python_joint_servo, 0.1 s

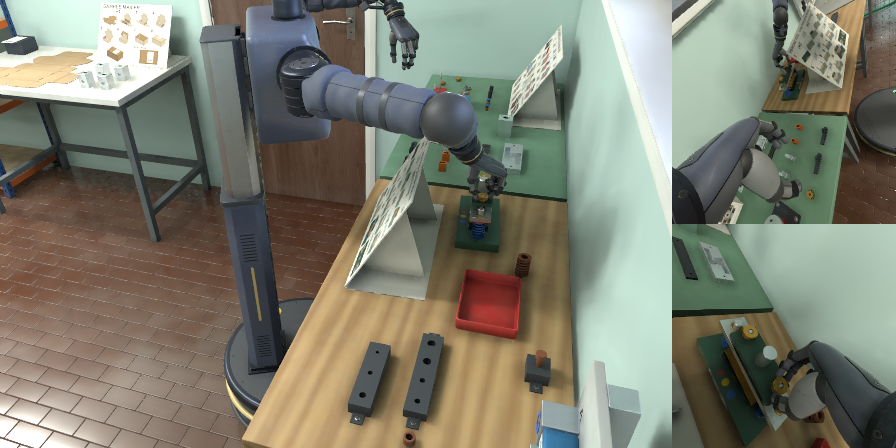R joints 96 51 -125 120 35 -52 87, 501 -189 933, 0 0 -100, 99 15 0, 22, tips 14 26 124, 24 63 125, 7 63 124, -10 40 65, -21 39 59. L joints 102 90 -98 103 123 -74 -61, 418 399 1093, 0 0 -100, -33 94 0, 57, tips 15 -11 124, 24 -82 125, 6 -83 126, -10 -40 66, -21 -40 59. Torso joints 764. Base. Camera -6 -1329 1672, 9 82 -56, 99 -13 -4
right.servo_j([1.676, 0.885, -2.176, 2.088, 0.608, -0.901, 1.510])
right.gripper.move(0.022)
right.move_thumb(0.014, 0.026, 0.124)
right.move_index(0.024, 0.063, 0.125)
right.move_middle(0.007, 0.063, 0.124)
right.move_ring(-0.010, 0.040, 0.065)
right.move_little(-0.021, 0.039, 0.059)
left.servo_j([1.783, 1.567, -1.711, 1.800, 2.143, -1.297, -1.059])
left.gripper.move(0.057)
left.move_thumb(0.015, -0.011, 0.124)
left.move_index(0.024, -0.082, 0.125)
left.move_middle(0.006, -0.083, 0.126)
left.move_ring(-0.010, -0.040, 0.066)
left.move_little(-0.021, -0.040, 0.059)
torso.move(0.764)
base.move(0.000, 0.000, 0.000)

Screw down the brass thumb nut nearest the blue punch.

right.servo_j([1.627, 0.840, -2.117, 2.092, 0.612, -1.082, 1.688])
right.gripper.move(0.006)
right.move_thumb(0.016, 0.043, 0.120)
right.move_index(0.023, 0.057, 0.123)
right.move_middle(0.006, 0.058, 0.122)
right.move_ring(-0.010, 0.040, 0.062)
right.move_little(-0.020, 0.039, 0.056)
left.servo_j([1.781, 1.564, -1.712, 1.796, 2.144, -1.297, -1.062])
left.gripper.move(0.056)
left.move_ring(-0.010, -0.040, 0.065)
